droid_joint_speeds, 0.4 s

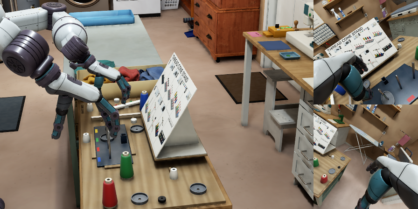R joints 32 147 -38 110 -7 26 138, 538 -624 403, 0 0 -100, 100 0 0, 119, tips 21 -14 152, 30 130 154, 6 130 155. L joints 113 47 -94 130 42 -75 83, 647 58 185, 10 -6 -99, -98 14 -11, 65, tips 21 -15 153, 34 -100 155, 9 -101 155. Torso joints 443. Base. Camera 563 -1747 971, 13 90 -41, 99 -15 -2

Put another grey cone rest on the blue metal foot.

[0.00, 0.00, 0.00, 0.00, 0.00, 0.00, 0.00, 0.00, 0.000, 0.000, 0.000, 0.000, 0.000, 0.000, 0.000, 0.000, 0.000, 0.00, 0.14, -0.06, -0.25, 0.28, 0.67, -0.91, 0.46, 0.000, 0.000, 0.000, 0.000, 0.000, 0.000, 0.000, 0.000, 0.000, 0.000, 0.000, 0.000, 0.000]
